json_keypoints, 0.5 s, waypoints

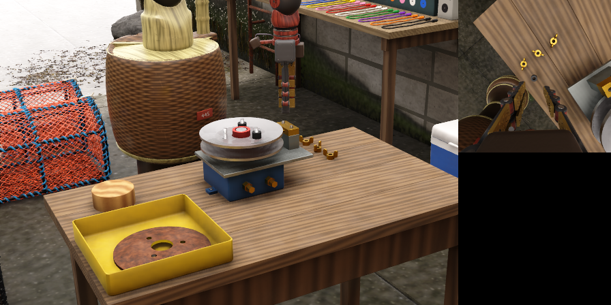R 552 9 134, 0 0 -100, 67 -75 1, 39. Base. Camera 1846 -1271 727, -71 59 -37, 65 76 -4
{"arm": {"points": [552.0, 9.4, 253.7, 532.5, 31.0, 133.5, 572.1, -13.4, 133.8]}, "base": [0.0, 0.0, 0.000]}

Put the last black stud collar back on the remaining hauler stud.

{"arm": {"points": [551.1, 10.1, 188.6, 531.2, 30.7, 68.4, 573.6, -11.0, 68.9]}, "base": [-0.1, 0.1, 0.000]}
